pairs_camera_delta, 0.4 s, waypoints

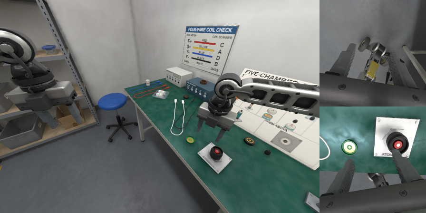R 195 109 429, 0 81 59, 77 38 -52, 65. L -295 47 336, 0 81 59, 95 -19 25, 57. Base. Head 7 37. Camera 450, 0 -80 -60

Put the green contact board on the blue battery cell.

R: position x=-42 y=-4 z=+50 rotation rx=+0.1 ry=-3.7 rz=-2.8 | L: position x=+0 y=+0 z=+0 | base forward=+0 left=+0 turn_left=+0.0
